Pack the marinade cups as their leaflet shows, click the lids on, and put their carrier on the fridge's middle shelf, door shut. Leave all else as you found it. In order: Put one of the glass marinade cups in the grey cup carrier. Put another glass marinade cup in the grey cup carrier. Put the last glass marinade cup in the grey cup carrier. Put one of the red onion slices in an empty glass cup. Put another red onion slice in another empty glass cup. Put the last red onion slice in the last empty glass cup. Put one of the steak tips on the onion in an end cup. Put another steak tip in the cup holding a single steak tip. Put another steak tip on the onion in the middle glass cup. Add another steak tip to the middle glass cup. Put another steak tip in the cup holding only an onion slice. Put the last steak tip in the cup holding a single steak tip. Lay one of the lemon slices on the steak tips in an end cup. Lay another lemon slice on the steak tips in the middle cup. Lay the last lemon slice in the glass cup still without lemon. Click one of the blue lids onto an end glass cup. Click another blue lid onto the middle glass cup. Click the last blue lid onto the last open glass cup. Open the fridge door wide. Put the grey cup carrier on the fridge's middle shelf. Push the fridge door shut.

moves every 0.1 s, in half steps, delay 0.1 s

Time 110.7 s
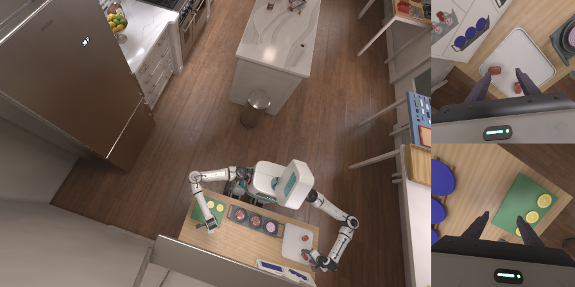C567 R516877242499600500495500600080e489806312 L701884183499600501444499583072e746814243

L521532485
L505512494498502499500
hold
hold
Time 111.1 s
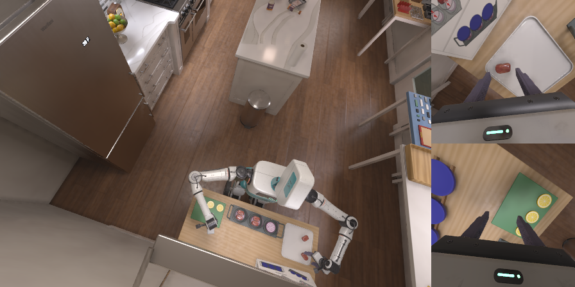C567 R516877242499600500495500600080e489806312 L707891179500600500446500584072e746816243

hold
L505520503500504500500
L507542504500506500500
L505550503502504499500
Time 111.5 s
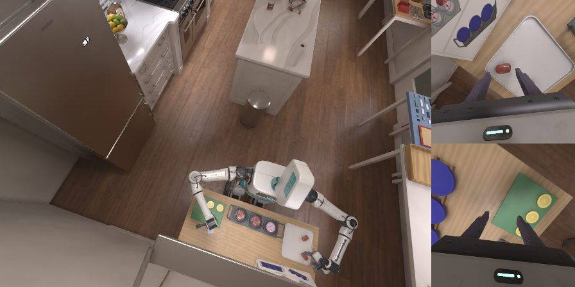C567 R516877242499600500495500600080e489806312 L707892179500600499447500585072e746816243

L502546501500504500500
L502540501500502500500
L502534499
L500520500
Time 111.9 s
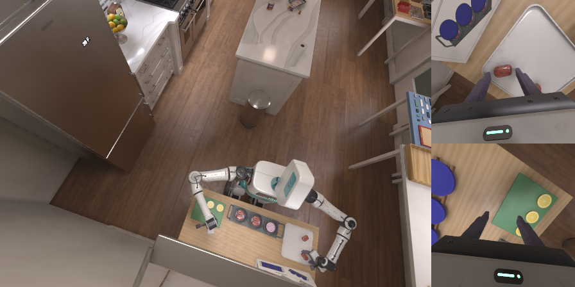C567 R516877242499600500495500600080e489806312 L709903180500600500450500587072e745818242

L500506500
hold
L500500500500500500478
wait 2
L498500501
